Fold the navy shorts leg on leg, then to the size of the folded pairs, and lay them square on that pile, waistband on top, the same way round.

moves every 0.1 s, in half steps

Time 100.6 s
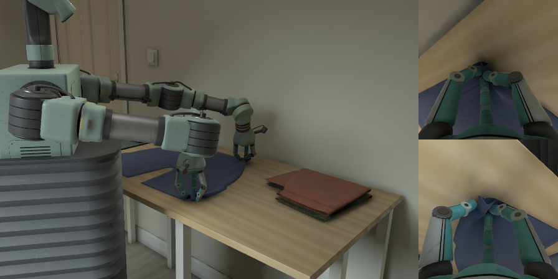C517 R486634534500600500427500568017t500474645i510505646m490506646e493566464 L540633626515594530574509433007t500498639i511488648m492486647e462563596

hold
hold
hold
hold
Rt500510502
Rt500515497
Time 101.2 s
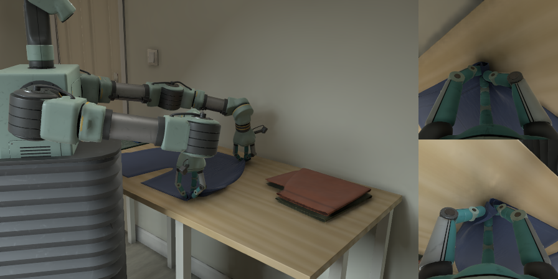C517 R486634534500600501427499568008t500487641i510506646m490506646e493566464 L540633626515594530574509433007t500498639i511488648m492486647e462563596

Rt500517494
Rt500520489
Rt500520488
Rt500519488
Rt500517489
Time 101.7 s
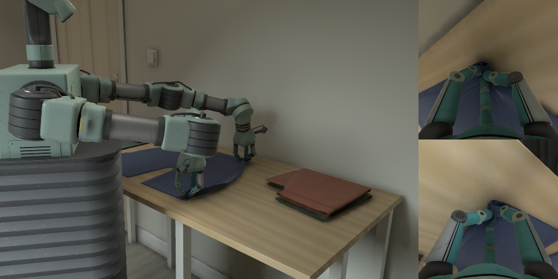C517 R486634534500600501427499568005t500501639i509512647m490511647e493566464 L540633626515594530574510433007t500498639i511488648m492486647e462563596

hold
hold
Rt500513490
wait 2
R494500501 L492494501
R492494503 L488490501
R488488505 L486484505
R488484505 L484480506
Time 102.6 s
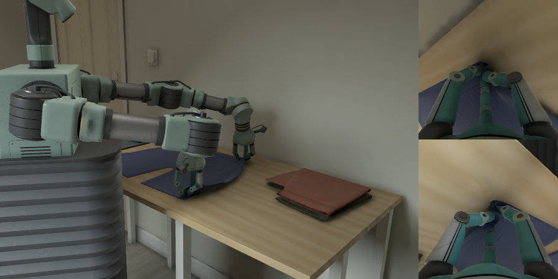C517 R486633534499600501427499568012t500507636i511514648m488512648e493565465 L539632626515594530574510433009t500496638i512488648m491486648e461562599

R487478507 L485478508
R487476507 L484476506
R485472508t500505495 L484476506t500489491
R485472510t500503495 L484476506
R483470512t500501496 L483478510500500496500
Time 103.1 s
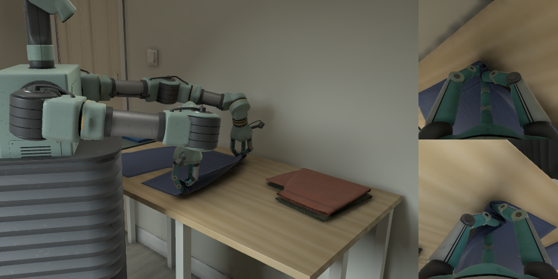C517 R483628537499600500427499568013t500515629i512508647m487508647e493562467 L537628628515594530574510433011t500495638i512486649m489485648e458558604

R481470514 L483478510499502492500t500489491
R479468514t500501497 L481478512499502488500t500490491
R478466516t500502496 L481478510499502486500
R476466519t500502496 L479478510499502486500
R474464521 L479478508499502486500t500489491
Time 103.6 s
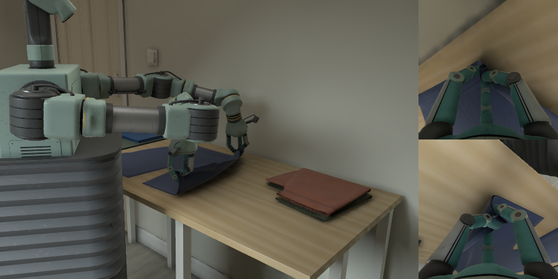C517 R479621541499600500427499568012t500517622i511506647m489506647e492558472 L534624631523593529574503432011t500495637i512487649m489486648e450555615

R472464523498500500500 L479478510499502486500t500489490
R470462525 L479478510498502484500
R468462525t500500501 L477478512498502484500
R466462526 L477480512498504484500t500489491
R466462526t500499502 L477480514498504484500
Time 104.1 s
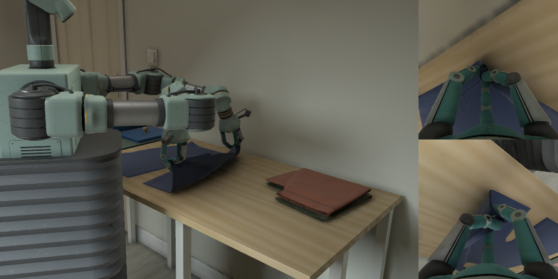C517 R472614547499600499427500568013t500517622i511506647m489506647e490553479 L530620634534590527572494431011t500496637i512487649m489486648e440554625

R466462526 L477480514498504484500
R466460526t500499502 L475478515498502484500t500490491
R469460527 L475478515498502484500
R468462525t500501498 L477478514498502484500t500490491
R468462525 L477478514499502486500t500489490
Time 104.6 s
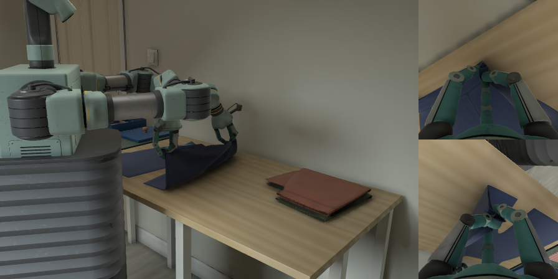C517 R465606553499600499427500568012t500517624i511506647m489506647e487548487 L525616638546585525569484430011t500495637i512486649m488486648e429554633

R468462525 L478478516499502486500
R468462525 L478476516496504484500t500490491
R470464523 L478476516496504484500
R470464523 L478476516496504484500
R470464523t500499501 L477478514499502486500
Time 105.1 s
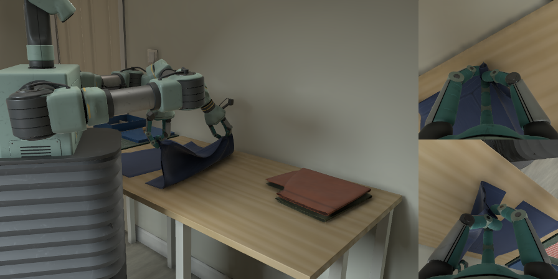C517 R459598559499600499427500568012t500518621i511506646m489506647e483543494 L521611642556580522565475428011t500496638i512486649m488486648e418554639

R470466523t500499502 L477480514499502486500
R472468521 L479480512499502488500
R474470521t500500502 L479480514499502488500t500489491
R483478512
R490488505t500501498 L492490503t500489490
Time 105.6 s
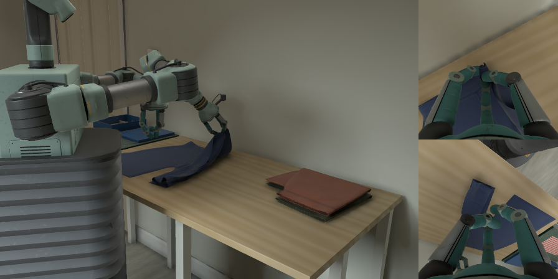C517 R453591564499600499427500568012t500517624i511506646m489506646e479538499 L517608645563575521562468428011t500495637i512486649m488486648e410555642

hold
Rt500500498 Lt500490491
hold
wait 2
Rt500500501
hold
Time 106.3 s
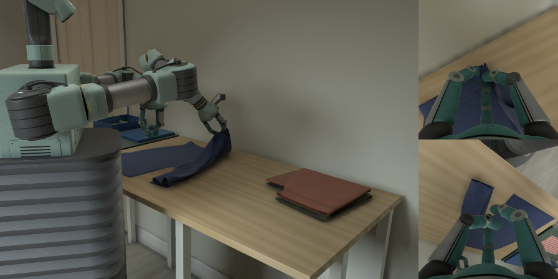C517 R453591565499600499427500568012t500517622i511506646m489506646e479538500 L517607645563575521561468428011t500495637i512486649m488486648e410555642

Rt500500502 Lt500490491
R500504496t500482518i499499500m501499500 Lt500489490
R508530495498500496500t500473523
R514558495495500492500 Lt500490491
R520578496495500490500 Lt500490492
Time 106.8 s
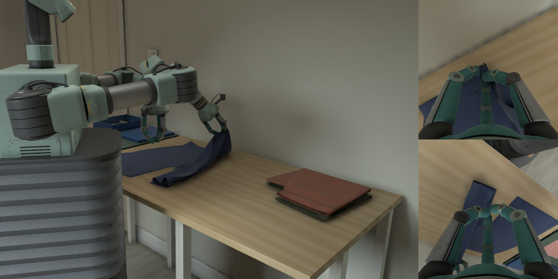C517 R455598564502600497427503568005t500493645i511505647m489505647e479540500 L517607645563575521561468428011t500496637i512486649m488486648e410555642

R520576496495500490500
R514552495i499500500m501500500
hold
Rt500499500
hold
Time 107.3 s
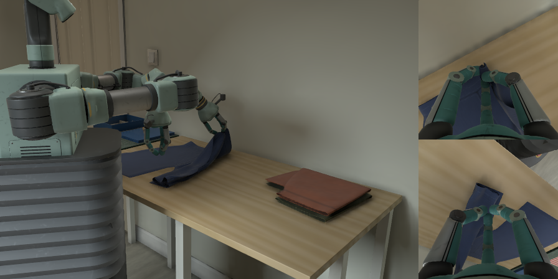C517 R458606564505600496427507568006t500490646i510505647m490505647e479546500 L517607645563575521561468428012t500495637i512486649m488486649e410555642

R498496498 Lt500490491
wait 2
Lt500490492
R498496498
hold
Lt500491492
hold
Lt500491492
Lt500493493
Lt500495495
Lt500495496
Lt500495496
Lt500495497
hold
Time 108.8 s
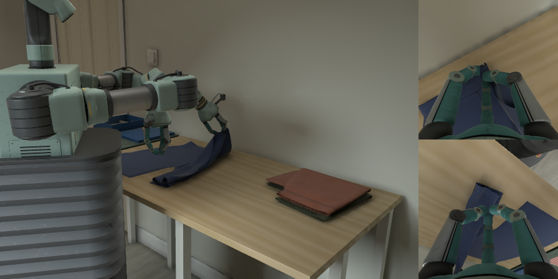C517 R457606564505600496427507568006t500489646i510505647m490505647e479545501 L517608645563575521561468428010t500496638i512488649m487488649e410555642

Lt500496498
Lt500497499
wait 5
L500498498
hold
hold
hold
hold
Rt500487500i500501500m500501500
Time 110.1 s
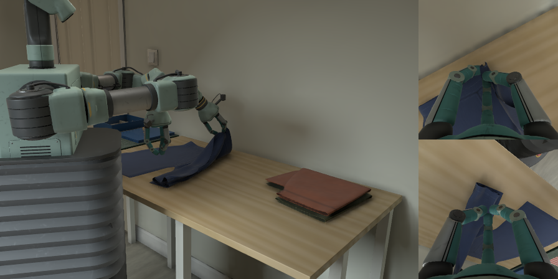C517 R457606564505600496427507568006t500489646i510505647m490505647e479545501 L517608646563575521561468428009t500496638i512488649m487489649e410555642

Rt500486500
Rt500481503
Rt500478503
Rt500477502
Rt500480500
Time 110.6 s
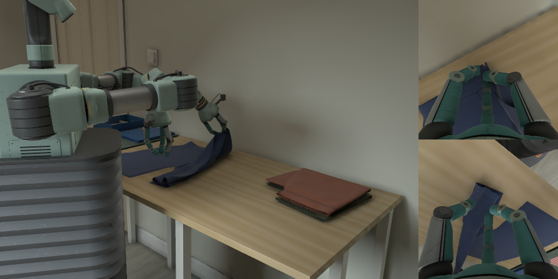C517 R457606564505600496427507568025t500461649i510506647m490506647e479545501 L517608645563575521561468428009t500496638i512488649m487489649e410555642

Rt500480498
Rt500485498
Rt500491498
hold
hold
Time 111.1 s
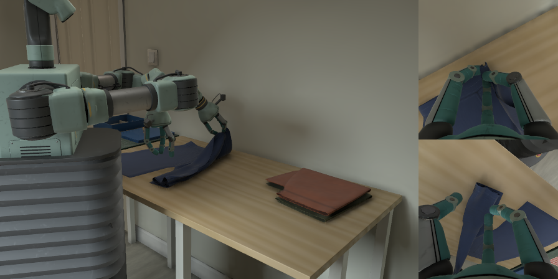C517 R457606564505600496427507568039t500441647i510506647m490506647e479545501 L517608646563575521561468428009t500496638i512488649m487489649e410555642

R504510498
R508522497498500498500
R514536497
R514542499496502496500
R514550497496502496500
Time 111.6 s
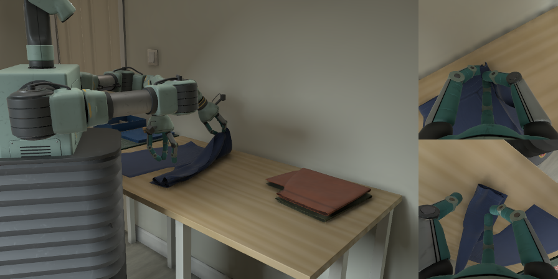C517 R460613564506600494427509568039t500441647i510506647m490506647e479548501 L517608646563575521561468428009t500496638i512488649m487489649e410555642

R510554497496500496500
R506554495
R502550496500500498500
R500544496
R500536496
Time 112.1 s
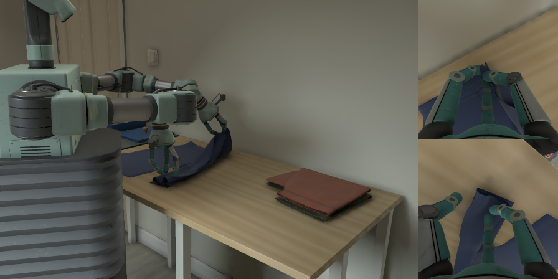C517 R461625564508599492428511568039t500441647i510506647m490506647e478556502 L517608645563575521561468428009t500496638i512488649m487489649e410555642

R500522496
hold
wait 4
R500498498
R500500498
hold
